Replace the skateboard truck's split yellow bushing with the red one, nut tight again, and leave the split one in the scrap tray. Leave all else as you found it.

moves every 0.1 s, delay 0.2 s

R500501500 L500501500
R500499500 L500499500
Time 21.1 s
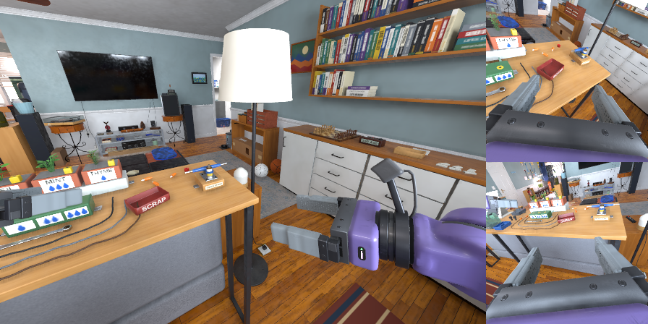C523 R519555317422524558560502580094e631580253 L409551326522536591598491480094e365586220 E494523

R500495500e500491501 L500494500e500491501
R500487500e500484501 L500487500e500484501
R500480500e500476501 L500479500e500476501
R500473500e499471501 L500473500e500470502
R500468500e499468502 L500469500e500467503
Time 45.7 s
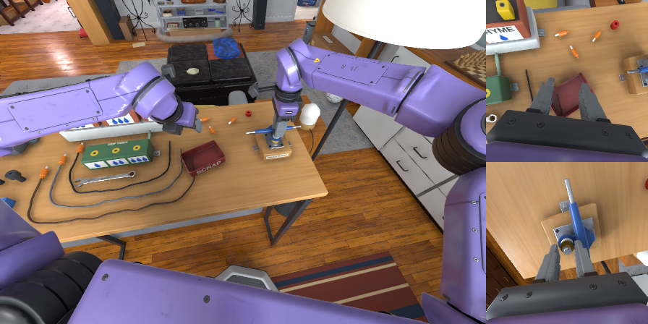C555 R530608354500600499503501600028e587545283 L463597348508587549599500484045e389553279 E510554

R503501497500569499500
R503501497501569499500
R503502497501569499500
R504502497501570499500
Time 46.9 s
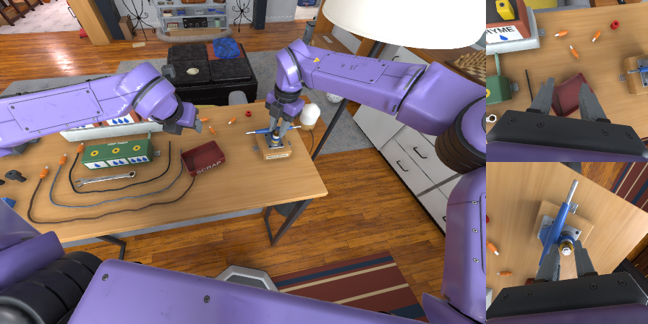C555 R530608354500600500564499423028e586543282 L463597348508587549599500484045e389553279 E510554

R504502497500570500500
R504502497500570500500
R503502497500570499500
R503502497500566499500
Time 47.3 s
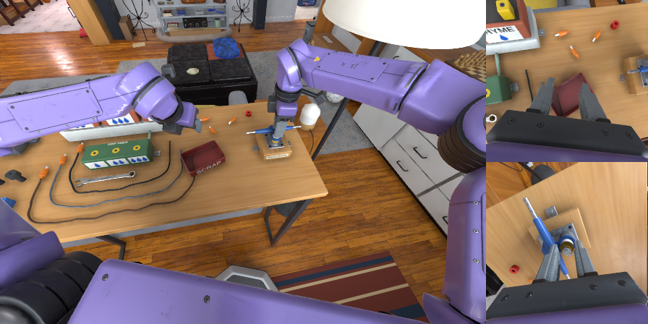C555 R530608354500600500489500401028e585542282 L463597348508587549599500484045e389553279 E510554

R503502497500547499500
R504503497500526500500
hold
hold
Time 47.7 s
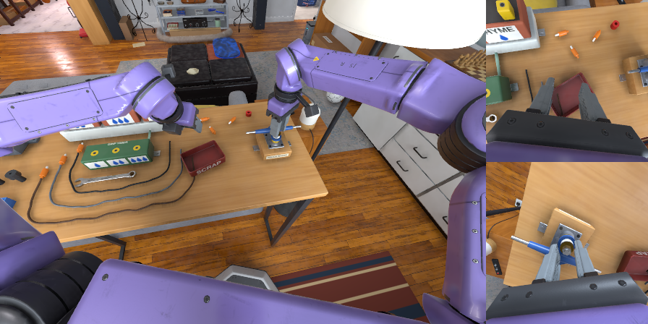C555 R530608354501600500429500430028e585542282 L463597348508587549599500484045e389553279 E510554

hold
R503502497500500499472
hold
hold
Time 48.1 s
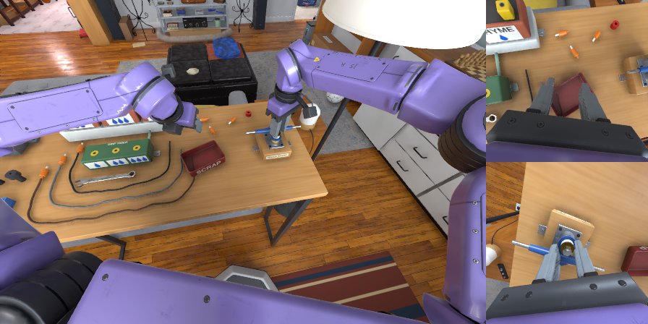C555 R530608354500600500426500433026e585542282 L463597348508587549599500484045e389553279 E510554

hold
R504501497500496500500
R504501497500477500500
R504501497500456500500
R503501497500440500500
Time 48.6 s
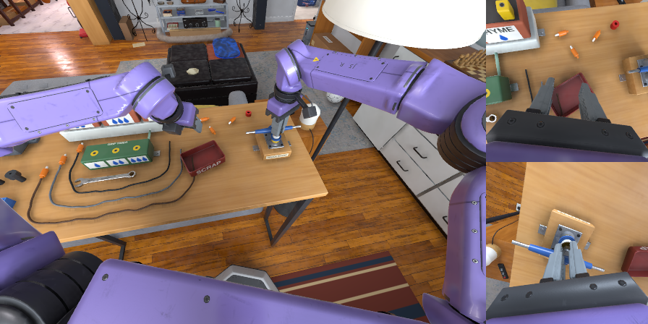C555 R530608354501600500426500432013e585542282 L463597348508587549599500484045e389553279 E510554

R503501497500434500500
R503501497500432500500
R503501497500431500500
R503501497500430500500
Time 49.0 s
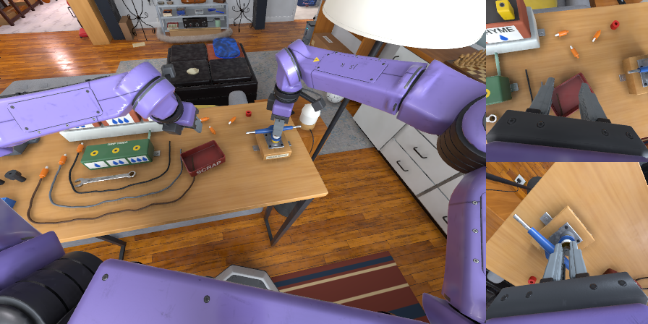C555 R530608354501600500476500403013e585542282 L463597348508587549599500484045e389553279 E510554

R503501496499430500500
R503501496499431500500
R503501496499431500500
R503501496500431500500e470508510
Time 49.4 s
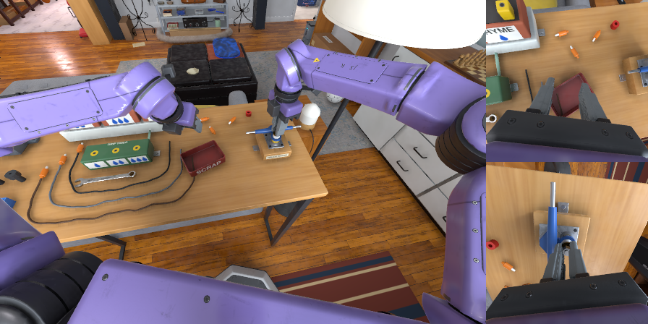C555 R530608354501600500553500415013e586543282 L463597348508587549599500484045e389553279 E510554

R503501496500430500500e470507510
R504501496500430500500
R504501496499430500500
R504501496499431500500
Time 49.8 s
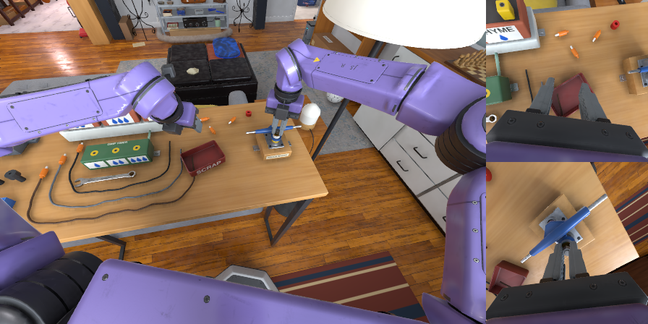C555 R530608354501600500598499480013e586543282 L463597348508587549599500484045e389553279 E510554

R504501496499431500500
R504501496500431500500
R504501496500430500500
R504501496500430500500
